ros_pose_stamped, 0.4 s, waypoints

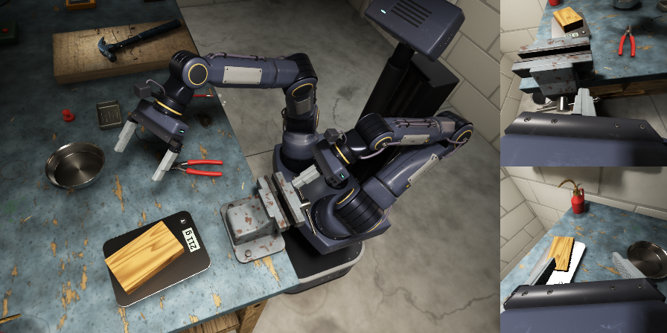R 628 36 199, 65 41 -64, 53 -85 0, 110. L 264 132 84, 77 0 -64, -13 -98 -16, 0. Camera 586 495 772, -26 -53 -81, -94 34 8
right_pose: {position: {x: 0.6277, y: 0.0361, z: 0.1988}, orientation: {x: -0.869, y: -0.250, z: -0.409, w: 0.120}}
right_gripper: {position: 0.1097}
left_pose: {position: {x: 0.2637, y: 0.1317, z: 0.0838}, orientation: {x: -0.902, y: 0.094, z: -0.420, w: 0.045}}
left_gripper: {position: 0.0000}

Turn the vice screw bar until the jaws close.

right_pose: {position: {x: 0.6285, y: 0.0363, z: 0.1984}, orientation: {x: -0.869, y: -0.250, z: -0.409, w: 0.120}}
right_gripper: {position: 0.1100}
left_pose: {position: {x: 0.2638, y: 0.1282, z: 0.0047}, orientation: {x: -0.902, y: 0.095, z: -0.419, w: 0.043}}
left_gripper: {position: 0.0004}
